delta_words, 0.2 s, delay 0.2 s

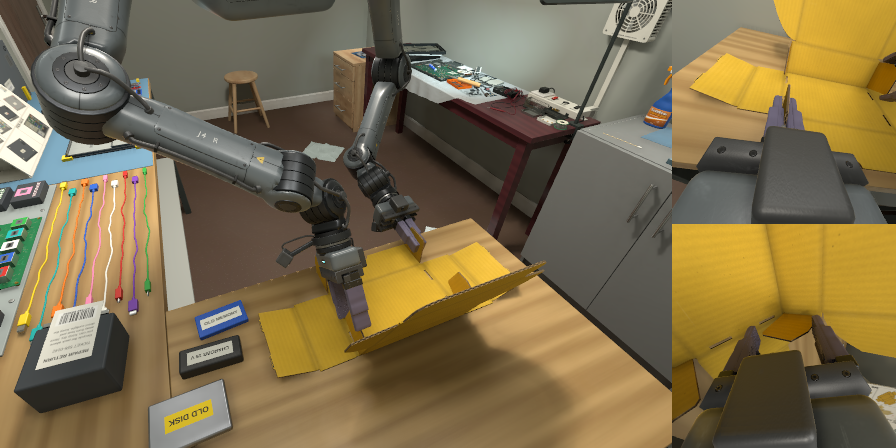R 28 526 380, 25 79 -56, 32 -62 -72, 76. L 182 544 586, 41 20 -89, -91 1 -42, 7. Base. Camera 1437, 0 64 77, 100 0 0

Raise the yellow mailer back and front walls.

R left 8 up 4 away 13 tipaway 16 tipleft 8 close 1 L left 1 near 2 ccw 1 close 3 B500500500
